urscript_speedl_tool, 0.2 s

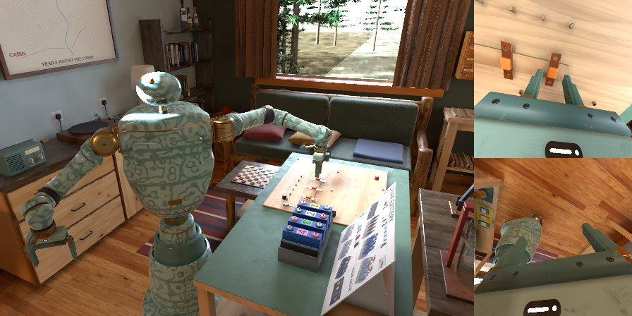R -642 753 851, -3 100 9, -96 0 -26, 110. L 398 741 1433, 0 100 -1, 43 1 90, 40. Base. Camera 802, -1 41 91, 100 2 0

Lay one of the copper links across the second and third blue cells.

speedl(in_tool([0.000, 0.000, 0.000, 0.00, 0.00, 0.00]), a=5) # right
rq_move(0) # right
speedl(in_tool([-0.003, -0.001, 0.002, 0.00, 0.00, 0.00]), a=5) # left
rq_move(163) # left
set_base([0.000, 0.000, 0.00])
